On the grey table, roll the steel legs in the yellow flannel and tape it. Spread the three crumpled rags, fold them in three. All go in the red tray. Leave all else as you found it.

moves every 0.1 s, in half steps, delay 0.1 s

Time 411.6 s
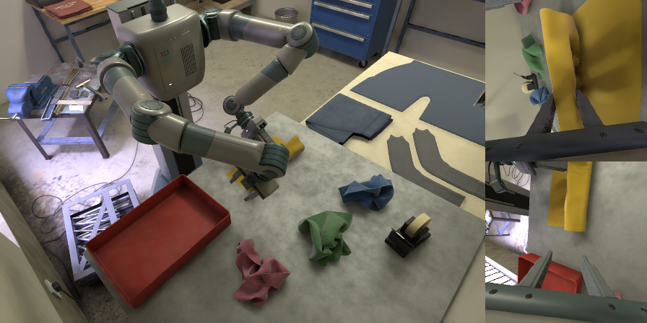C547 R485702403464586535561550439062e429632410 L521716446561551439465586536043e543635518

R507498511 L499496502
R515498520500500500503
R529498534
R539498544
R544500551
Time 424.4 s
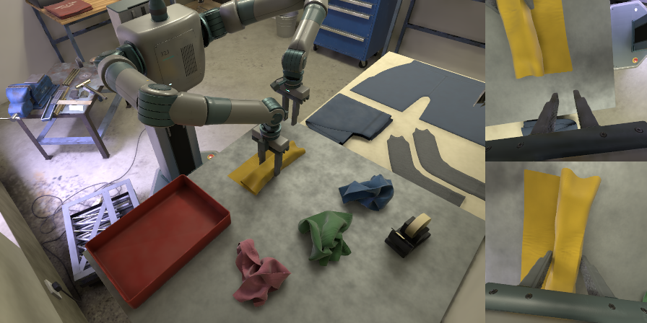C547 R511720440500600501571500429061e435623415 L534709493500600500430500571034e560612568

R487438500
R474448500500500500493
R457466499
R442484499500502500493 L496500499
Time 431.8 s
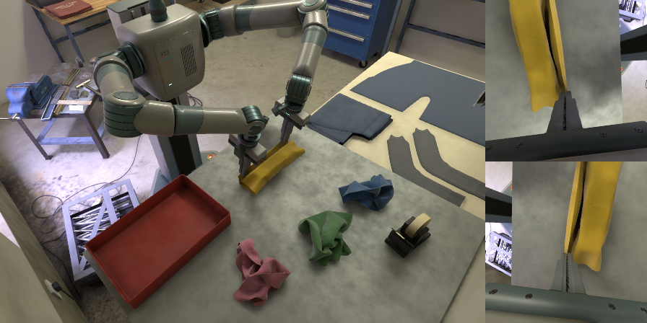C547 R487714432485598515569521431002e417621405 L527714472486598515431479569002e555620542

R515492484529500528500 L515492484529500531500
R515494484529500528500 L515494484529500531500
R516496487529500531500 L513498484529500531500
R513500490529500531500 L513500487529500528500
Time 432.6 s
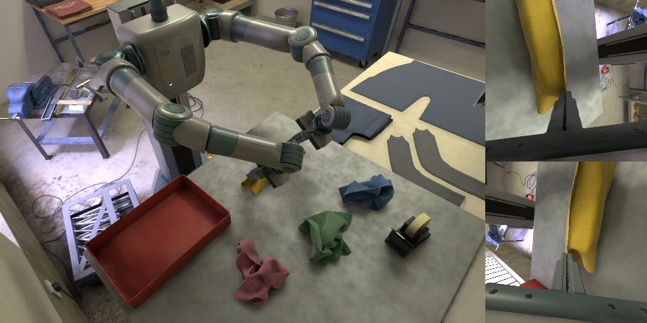C547 R493713426455577545554563445002e440640417 L532713466455578545445437555002e544639519

R500500500511500512500e561534559 L500502500511502512500
Re548516549 L497500503508500506500
hold
hold
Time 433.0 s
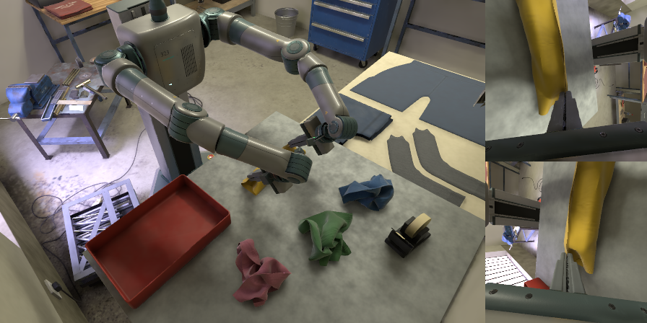C547 R493713426451571550550570449002e449646424 L533713466451571550450430550002e538646511

R496498502500500500500 L497498503500500500500
hold
hold
hold
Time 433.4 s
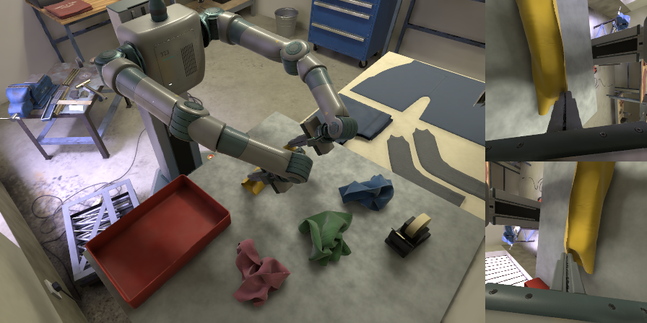C547 R494713426450571550550571450002e450646425 L533713466451571550450429550002e537646510

hold
hold
R493498505 L496498505
L495498506
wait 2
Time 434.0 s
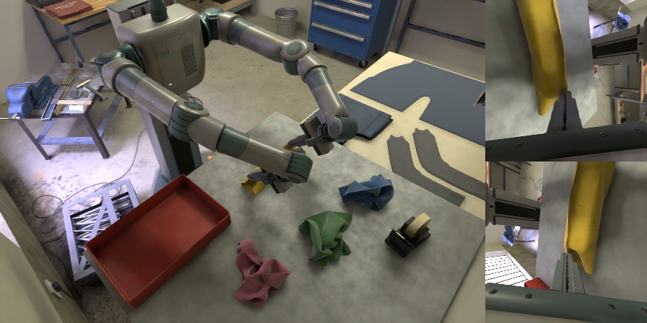C547 R493713426450571550550571450002e450645425 L533713466451571550450429550002e538646511

hold
hold
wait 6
R495496506500500500510 L496494502500500500510
R495492506500498500507 L497492500500500500507
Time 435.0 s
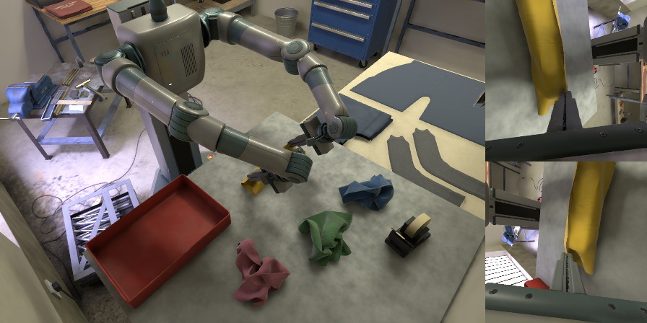C547 R493713426450571550550571450003e450645425 L533713466451571550450429550002e538646511

R497492503498498499500 L501492498498500499500
R500494497497500497500 L505494497497500497500
R505496494495500496500 L508494493495500496500
R509496489 L510494490495498496500
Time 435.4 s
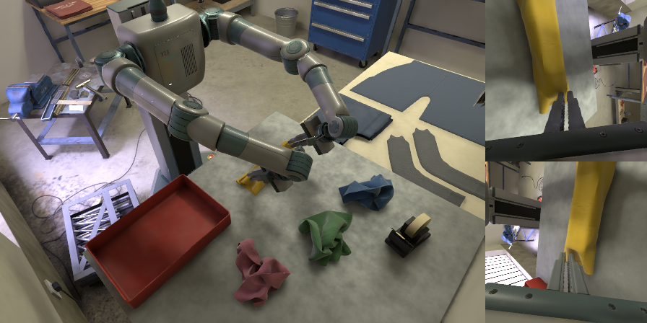C547 R494713426451572549551569449008e450644425 L534713465451572549449431551008e537646510

R513496487497500497500e537512543 L513496487495498496500e471504469
R515496484497500495500e544512551 L517496485495500496500e465508464
R519492482493500492500 L518494481495500493500e459506462
R518490481492500491500 L518492481492500491500
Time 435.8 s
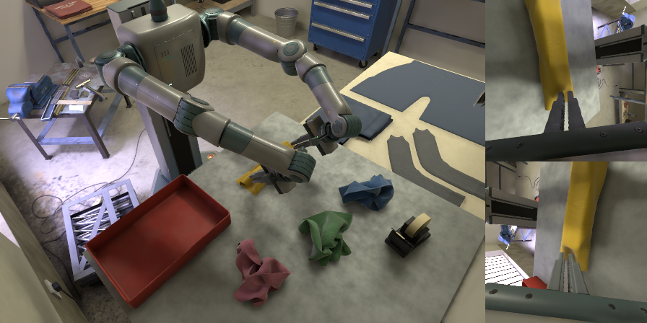C547 R496712423452573548552568448008e453645429 L536712463452574548448432552008e535645508

R517492483490500490500 L517492483490500490500
R514490483489500488500 L518490484487500487500
R513484484484500485500 L518484487485500483500
R511474486479500481505 L516474487482500481505
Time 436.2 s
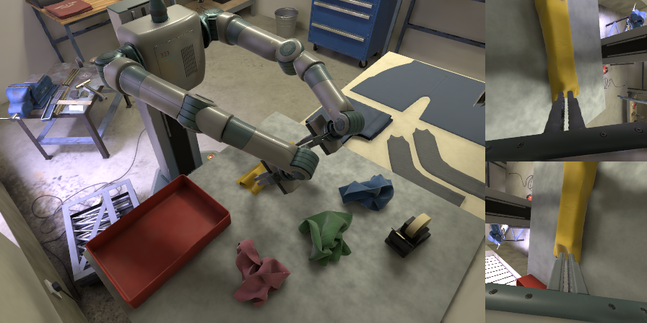C547 R500711419457579544556562444008e456644432 L540711459457579543444439556008e533643506

R506462489475500477500e441404445 L510460490478500477500
R505450494473500473510e428402442 L506450492473500473506
R503442497473500470500 L503442497470500471500
R503438500472500467507 L500440500470500471507
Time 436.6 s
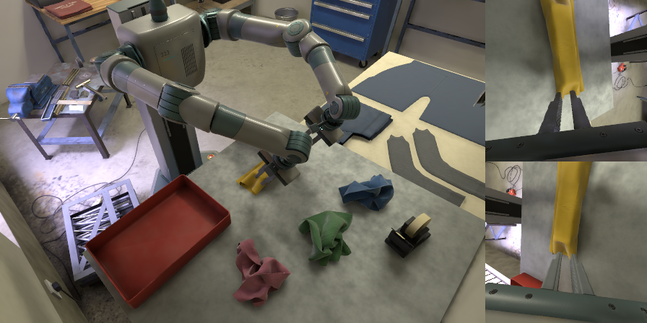C547 R502704417469590530563543436019e443623421 L542704456470590530436457564019e541625518

R500442503473500470500e425414468 L499444502471500472500
R500452503476500473500e435428479 L499452502474500474500
R497468503482500481500 L497468500483500483500
L497484500
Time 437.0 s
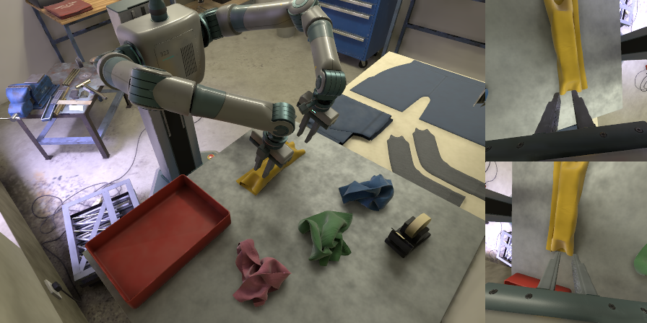C547 R502697417482597517568524431026e433611417 L542697457483597517432476569026e545614527

L499494502497500497500
hold
hold
hold
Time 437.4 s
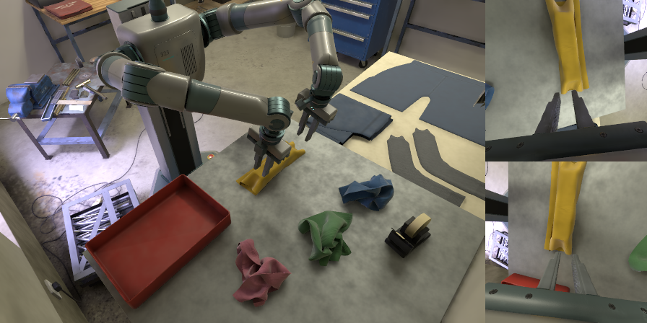C547 R502696417485598514569521431026e430608417 L542696456486598515431479569026e545611530

hold
hold
R500498500
hold
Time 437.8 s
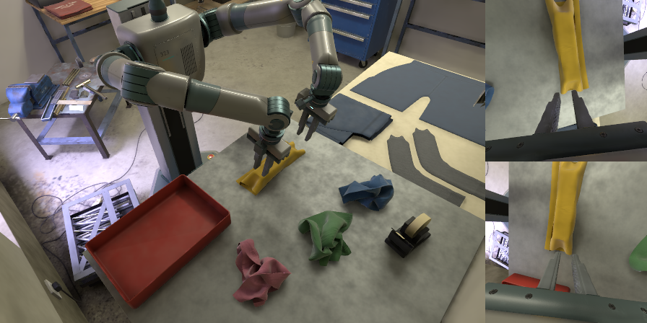C547 R502695417485598514569521431026e430607417 L542695457486598515431479569026e545610530

hold
hold
hold
R498500512497500497510 L507502511502500504505
R501504524495500493531 L519506521507500508516
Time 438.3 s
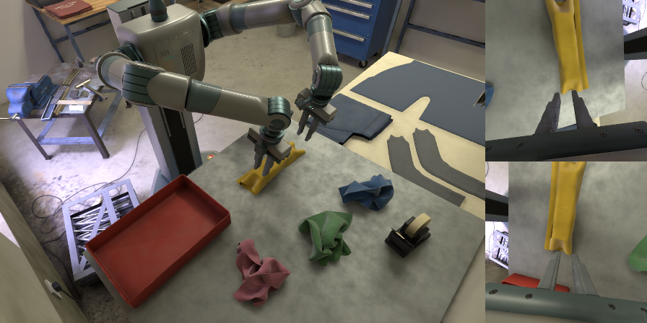C547 R502695417485598514569521431026e430608417 L542695457486598515431479569026e545610530

R503510541490500490500 L536512534513500513500
R506514553488500486508 L548516546516500518510
R509520559488500486500 L556518552519500521500
R516522559490500487500 L557518553521500522509
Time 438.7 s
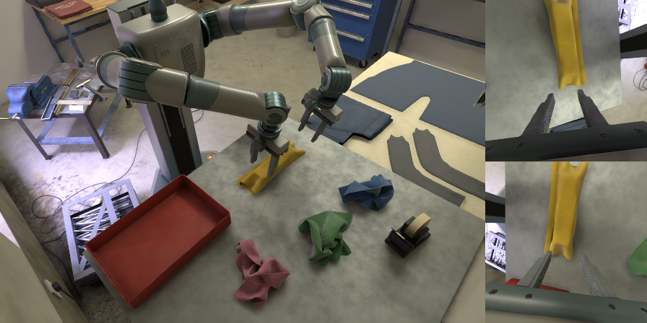C547 R503697422490599510570514430065e428605417 L547697461480596520433471568052e547615530

R523526557492500491500 L552516550521500519500
R527528555493500492503 L547514543517500517503
R530530555493500492500 L536510534514500511500
R530530552493500492500 L526508526511500509500
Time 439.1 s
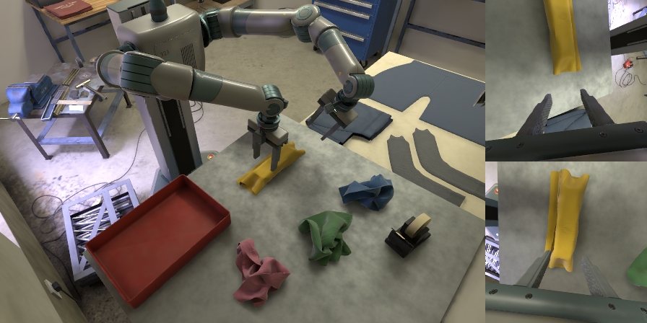C547 R507701431496600504570506429068e431602420 L557700469468590531437456564064e548625527

R526534547495500493500e540510527 L513502518
R521540538497500495500
R513550526
R504558514
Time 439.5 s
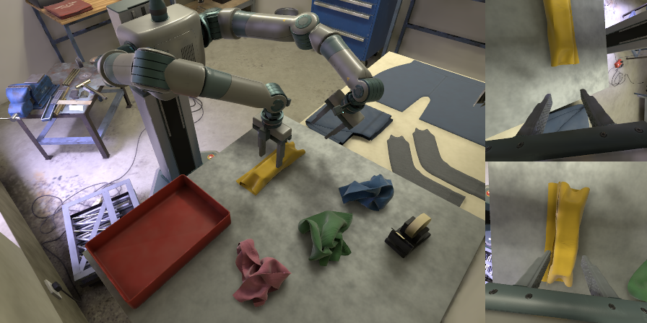C547 R512707439499600501570501429068e436603424 L561701472464587535439450561064e547629524

R501558506
R499554502e516550490
R497544500e508548486
R497532500498500499500e504542485 L496498502
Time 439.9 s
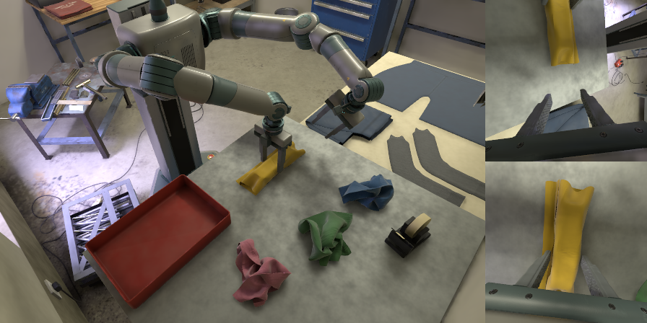C547 R513717441500600501570501429068e440609424 L561701472465587535439450561064e547629524

R497518500e503532490
hold
hold
hold
